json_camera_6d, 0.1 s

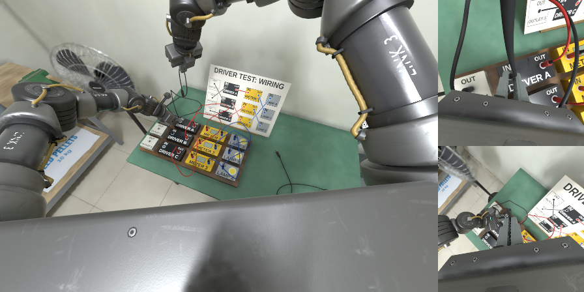R -140 -302 569, -28 5 96, 83 -48 27, 3. L -232 -155 829, 42 11 90, 62 68 -38, 12. Base. Camera 729, 0 -49 -87
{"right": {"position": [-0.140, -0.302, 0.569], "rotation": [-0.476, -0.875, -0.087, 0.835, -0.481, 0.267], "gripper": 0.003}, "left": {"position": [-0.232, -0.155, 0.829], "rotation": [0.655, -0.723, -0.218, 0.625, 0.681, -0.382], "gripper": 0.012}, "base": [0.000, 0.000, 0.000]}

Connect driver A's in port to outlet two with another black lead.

{"right": {"position": [-0.140, -0.302, 0.569], "rotation": [-0.476, -0.875, -0.087, 0.835, -0.481, 0.267], "gripper": 0.000}, "left": {"position": [-0.231, -0.152, 0.834], "rotation": [0.655, -0.724, -0.218, 0.625, 0.681, -0.382], "gripper": 0.000}, "base": [0.000, 0.000, 0.000]}
